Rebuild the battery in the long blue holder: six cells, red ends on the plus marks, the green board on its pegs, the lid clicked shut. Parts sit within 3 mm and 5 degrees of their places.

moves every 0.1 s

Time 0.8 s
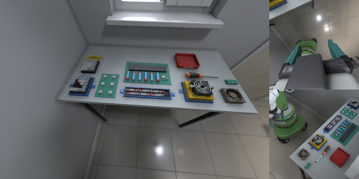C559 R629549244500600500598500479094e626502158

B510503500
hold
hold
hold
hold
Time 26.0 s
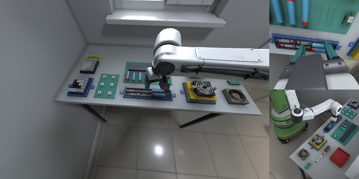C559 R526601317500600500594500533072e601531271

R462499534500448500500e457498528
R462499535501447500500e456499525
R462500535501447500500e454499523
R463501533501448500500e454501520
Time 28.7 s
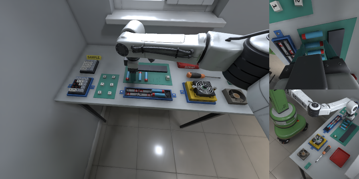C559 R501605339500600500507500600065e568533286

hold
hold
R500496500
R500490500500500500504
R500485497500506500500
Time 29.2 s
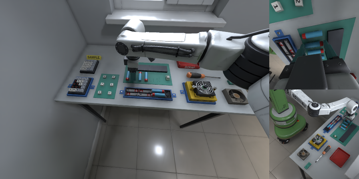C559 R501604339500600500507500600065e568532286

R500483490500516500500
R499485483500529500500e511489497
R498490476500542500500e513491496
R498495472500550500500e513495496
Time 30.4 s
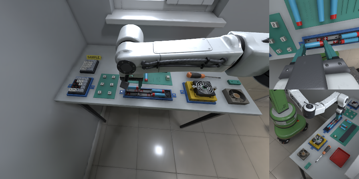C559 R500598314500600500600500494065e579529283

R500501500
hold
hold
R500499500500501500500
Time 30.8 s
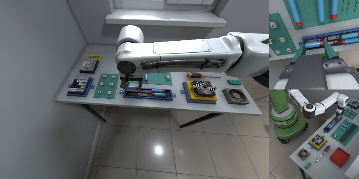C559 R500599314500600500600500494065e579530283

hold
hold
R500504500
R499509501
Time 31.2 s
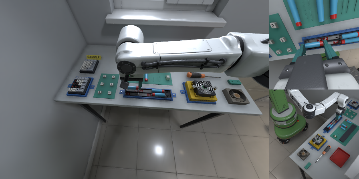C559 R500599314500600500600500493065e579530283

R499510501
R500508500
R500508500
R500508500
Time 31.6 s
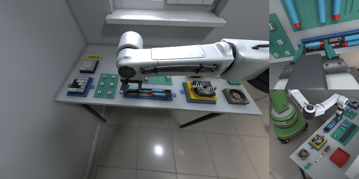C559 R500603315500600500600500493065e579533283

R500507499
R500506499
R500503499
R500500499
hold
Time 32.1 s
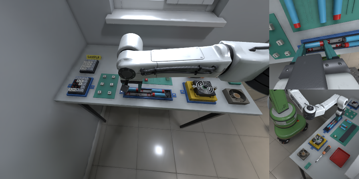C559 R500604315500600500600500493065e579533283

hold
R501500500500500500511
hold
hold
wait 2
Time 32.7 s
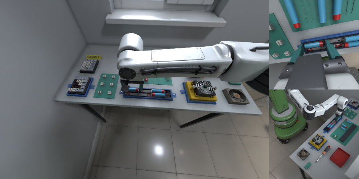C559 R500604315500600500600500493076e579533283

hold
R499498500
R499494499
R500489500500498500500
R499490506500489500500e496490502
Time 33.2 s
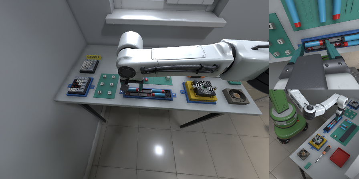C559 R500602315500600500600500494076e579532283

R496493513500478500500e493490503
R493497520500463500500e487494505
R492498526500452500500e483497506
R492498529500448500500e481500506
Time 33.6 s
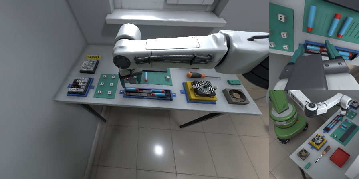C559 R497600323500600500590500543076e574530285

R491499529500447500500e479501506
R491500529500447500500e477500506
R492500528501448500500e479500505
R494504523501457500500e482503504
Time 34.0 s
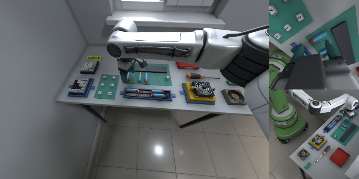C559 R494602335500600500535500594076e564531287

R495506516501469500500e486504503
R497504509500483500500
hold
hold
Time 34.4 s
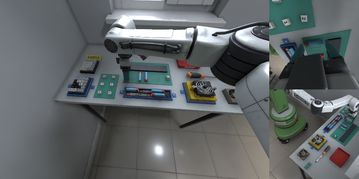C559 R492602340500600500506500600076e560531288

hold
hold
R500505500
R500509500
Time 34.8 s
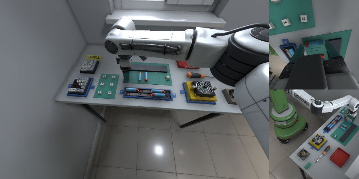C559 R492604340500600500507500600076e560532288

R500508500
hold
hold
hold
R500499499501500500482
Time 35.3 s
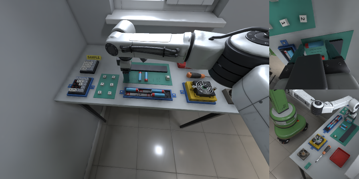C559 R492605340500600500507500600076e560533288

hold
hold
hold
hold
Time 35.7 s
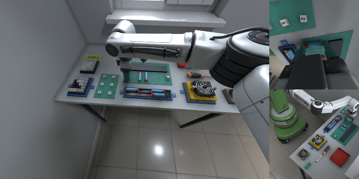C559 R492605340500600501507499600065e561533288

hold
R500496500
R500490500
R501485496500506500504
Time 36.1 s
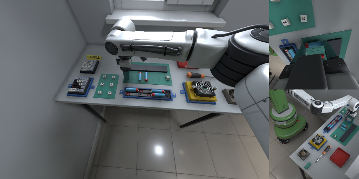C559 R492602339500600501508499600065e561532288

R503483489499517500500
R505485480499529500500e516487497
R507490472500541500500
R507494466500548500500
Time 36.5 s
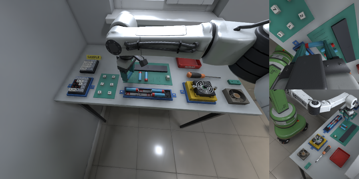C559 R495597330500600501553499585065e567528287

R507498465499550500500e523497494
R508499465499551500500
R508500464500552500500
R507501466500549500500e519502493
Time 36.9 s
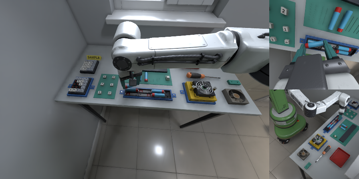C559 R498597317500600501594500534065e577528284

R506501473500539500500e515500496
R504502482499527500500e509500497
R502504492499513500500
R500505498
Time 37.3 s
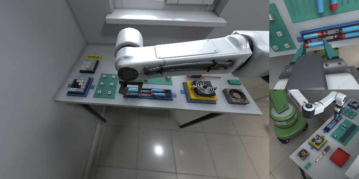C559 R499598308500600500600500493065e581528282

hold
R500501500
hold
hold
R499504500
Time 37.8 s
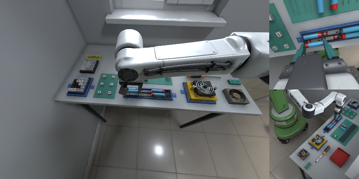C559 R499598309500600500600500494065e580528282

R499509500
R499510500
R500509500
R500508500
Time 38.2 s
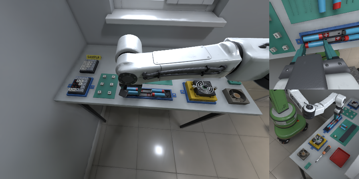C559 R499602309500600500600500494065e580531283

R500508500
R500508500
R500507500
R500503500
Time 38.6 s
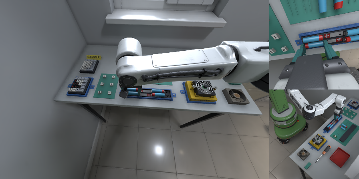C559 R499604309500600500600500494065e580532283

R500501500
R500500499
hold
hold
R500500500500500500511
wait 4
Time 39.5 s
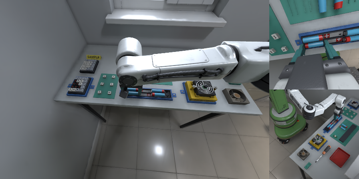C559 R499604309500600500600500494075e580532283

hold
R500499500
R500494500
R501489501500498500500
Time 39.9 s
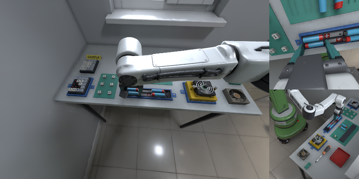C559 R499603309500600500600500494076e580532283

R505490507500489500500
R511493514500478500500e505491498
R517496522500465500500e507492497
R521498529500455500500e507495497
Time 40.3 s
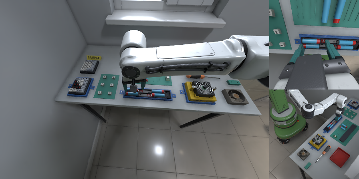C559 R503601314500600500597500525076e582530282

R523501532500451500500e505497498
R523499532500450500500e506496497
R523498531500450500500e504497498
R522500531501451500500e501498500
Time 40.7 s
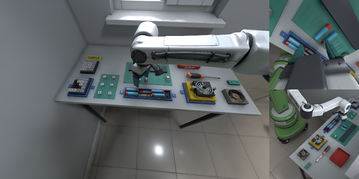C559 R512601326500600500563500577076e584528281

R519502527501457500500
R516505521500465500500
R510505513500478500500
R504502506501491499500
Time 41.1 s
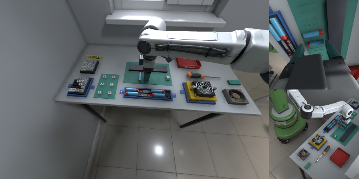C559 R520602337499600500509500600076e584529281

R500500501501498499500
hold
hold
hold
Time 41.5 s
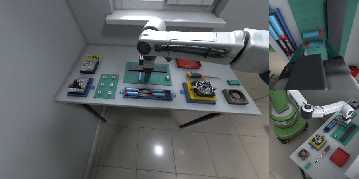C559 R520602338500600500507500600076e583529281

R500505500
R501510500
R501508500
hold
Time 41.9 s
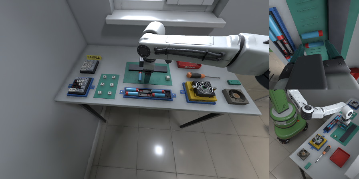C559 R520605338500600500507500600076e583531281

hold
R500499500500500500482
hold
hold
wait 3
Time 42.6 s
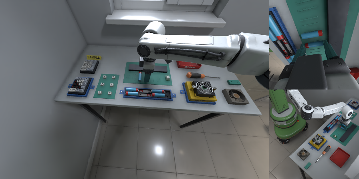C559 R520605338500600500507500600065e583531281

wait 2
R499499500
R500494500500500500504
R500487499500502500500
R499483494500511500500e504487499
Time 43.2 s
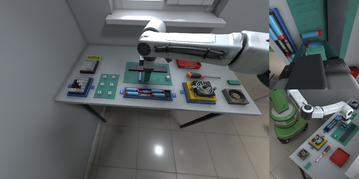C559 R520604338500600500507500600065e584530281

R498483487500522500500e508487496
R498487479500536500500e512491494
R498492474500547501500e512494494
R496497471499552501500e513497493
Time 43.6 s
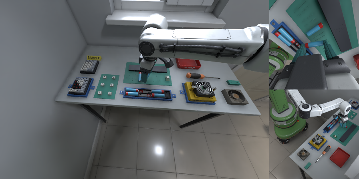C559 R519597330500600501554499584065e588526279

R496499470499553500500e511500494
R496499471500553500500e509500495
R496500472500552500500e509500495
R497501477499543501500e506500496
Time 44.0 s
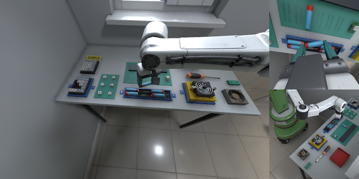C559 R517598317500600501598500522065e592526277

R498502483499531500500
R499504491500517500500
R499503497
R500505499
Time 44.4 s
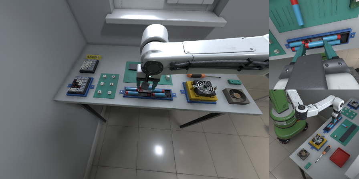C559 R517598313500600501600500493065e593525276

hold
hold
R500499500
R500500500
R500504501
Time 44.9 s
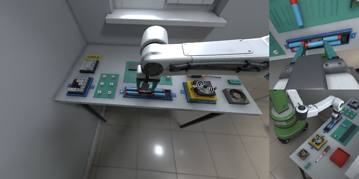C559 R517598313500600501600500493065e594526276

R500508501
R499508500
R499506500
R500504500
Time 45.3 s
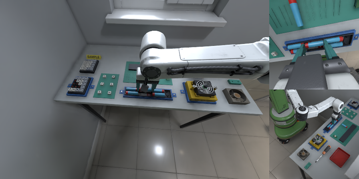C559 R517601313500600500600500493065e593528276

R501503500
hold
hold
R500501500500500500511
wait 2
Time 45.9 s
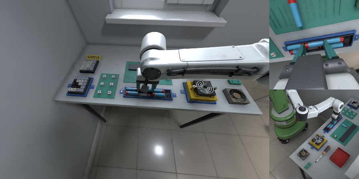C559 R517602313500600501600500493067e593528276

hold
hold
hold
R500497499
R500491499
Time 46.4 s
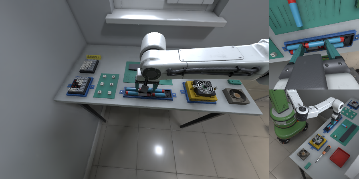C559 R517602313500600501600500493076e593528276

R499490503500494500500
R498494510500484500500
R496498517500470500500e491498506
R494500524500457500500e486497508
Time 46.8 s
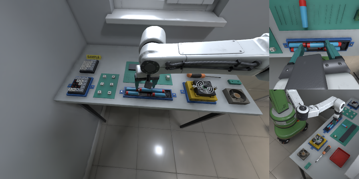C559 R516600317500600500599500517076e591527277

R493500528500450500500e483499510
R493500529500448500500e482500509
R493499529500447500500e481500509
R493499530501446500500e480501509
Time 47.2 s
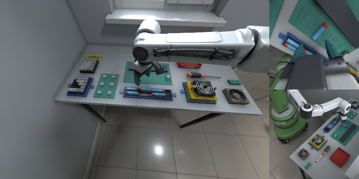C559 R513600329500600500560501580076e583527281

R494501526501452500500e482503508
R495506520500463499500e485505505
R497506512500477499500
R499503505501489500500
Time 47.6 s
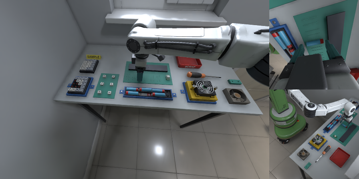C559 R511601338500600499509501600076e576528284

hold
hold
R500499500500501500500
R500502500
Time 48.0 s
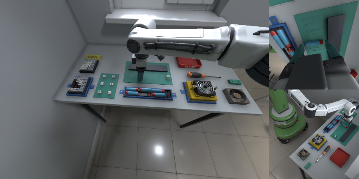C559 R511601338500600500506500600076e576528284

R499507500
R499509500
R500505500
hold
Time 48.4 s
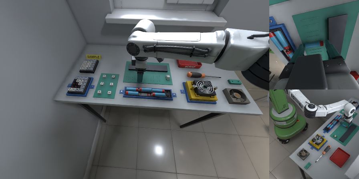C559 R511604338500600500507500600076e576530284

hold
hold
R500499500500500500482
hold
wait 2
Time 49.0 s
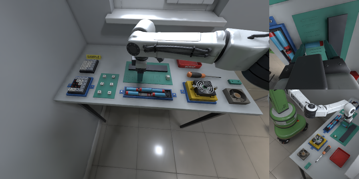C559 R511604338500600500507500600065e576530284

hold
hold
R500496500
R500490500
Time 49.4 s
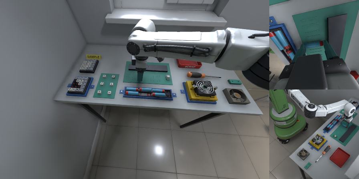C559 R511603338500600500507500600065e576530284

R501485496500506500504
R502483488500516500500
R504485479500529500500e515487494
R505489472500541500500e517487493
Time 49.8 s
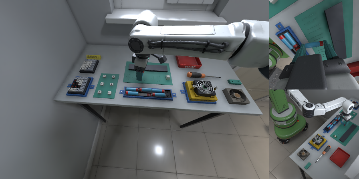C559 R512597334500600501530499595065e580526283

R506495467499548500500e520493491
R507499464499551500500e521497490
R507499464499553500500e521496489
R506499464500554500500e520497489
